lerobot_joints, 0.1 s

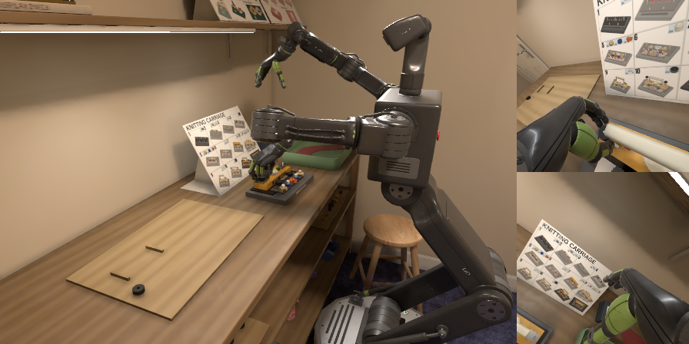R joints 114 35 -77 82 -102 93 -135, 563 -180 384, 0 0 -100, 100 0 0, 96, tips 15 -12 123, 21 106 124, 4 106 125, -13 107 122, -28 104 102. L joints 94 18 -106 107 56 -94 140, 492 50 79, 14 -15 -98, -71 -70 1, 30, tips 16 -24 124, 24 -69 125, 6 -69 125, -9 -40 66, -22 -39 59. Torso joints 368. Base. Camera -41 1133 574, 42 -83 -37, -89 -45 -1
{"right_j1.pos": 113.7, "right_j2.pos": 35.2, "right_j3.pos": -77.5, "right_j4.pos": 81.7, "right_j5.pos": -101.5, "right_j6.pos": 93.0, "right_j7.pos": -135.1, "right_grip.pos": 100, "right_thumb_x.pos": 15.0, "right_thumb_y.pos": -12.0, "right_thumb_z.pos": 123.1, "right_index_x.pos": 21.1, "right_index_y.pos": 105.6, "right_index_z.pos": 124.2, "right_middle_x.pos": 4.0, "right_middle_y.pos": 106.3, "right_middle_z.pos": 125.3, "right_ring_x.pos": -12.5, "right_ring_y.pos": 106.7, "right_ring_z.pos": 121.6, "right_little_x.pos": -28.1, "right_little_y.pos": 104.4, "right_little_z.pos": 102.2, "left_j1.pos": 94.4, "left_j2.pos": 18.2, "left_j3.pos": -105.9, "left_j4.pos": 106.7, "left_j5.pos": 56.2, "left_j6.pos": -93.7, "left_j7.pos": 139.8, "left_grip.pos": 31, "left_thumb_x.pos": 15.6, "left_thumb_y.pos": -24.1, "left_thumb_z.pos": 124.3, "left_index_x.pos": 23.6, "left_index_y.pos": -68.6, "left_index_z.pos": 124.8, "left_middle_x.pos": 6.5, "left_middle_y.pos": -69.3, "left_middle_z.pos": 125.0, "left_ring_x.pos": -9.5, "left_ring_y.pos": -39.9, "left_ring_z.pos": 65.8, "left_little_x.pos": -21.5, "left_little_y.pos": -39.1, "left_little_z.pos": 59.1, "t1.pos": 368.3, "forward.pos": 0.0, "left.pos": 0.0, "turn_left.pos": 0.0}

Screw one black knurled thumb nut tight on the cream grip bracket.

{"right_j1.pos": 113.7, "right_j2.pos": 35.2, "right_j3.pos": -77.5, "right_j4.pos": 81.7, "right_j5.pos": -101.5, "right_j6.pos": 93.1, "right_j7.pos": -135.0, "right_grip.pos": 100, "right_thumb_x.pos": 14.9, "right_thumb_y.pos": -12.0, "right_thumb_z.pos": 123.1, "right_index_x.pos": 21.1, "right_index_y.pos": 105.6, "right_index_z.pos": 124.2, "right_middle_x.pos": 3.9, "right_middle_y.pos": 106.3, "right_middle_z.pos": 125.3, "right_ring_x.pos": -12.6, "right_ring_y.pos": 106.7, "right_ring_z.pos": 121.6, "right_little_x.pos": -28.2, "right_little_y.pos": 104.3, "right_little_z.pos": 102.2, "left_j1.pos": 94.5, "left_j2.pos": 17.9, "left_j3.pos": -105.9, "left_j4.pos": 106.7, "left_j5.pos": 56.3, "left_j6.pos": -94.2, "left_j7.pos": 140.2, "left_grip.pos": 31, "left_thumb_x.pos": 15.4, "left_thumb_y.pos": -24.0, "left_thumb_z.pos": 124.3, "left_index_x.pos": 23.6, "left_index_y.pos": -68.6, "left_index_z.pos": 124.8, "left_middle_x.pos": 6.5, "left_middle_y.pos": -69.4, "left_middle_z.pos": 124.9, "left_ring_x.pos": -9.5, "left_ring_y.pos": -40.3, "left_ring_z.pos": 66.0, "left_little_x.pos": -20.7, "left_little_y.pos": -39.1, "left_little_z.pos": 58.4, "t1.pos": 368.3, "forward.pos": 0.0, "left.pos": 0.1, "turn_left.pos": 0.0}
